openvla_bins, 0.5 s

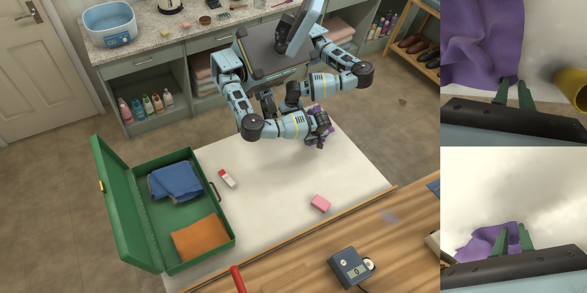R 447 -23 1509, 1 42 91, -96 24 -10, 21. L 363 -144 1600, 7 60 80, -96 26 -11, 20. Base. Camera 1240, -3 -58 -81

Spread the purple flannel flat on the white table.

133 127 129 129 129 127 23 132 127 128 128 129 127 26 128 128 128
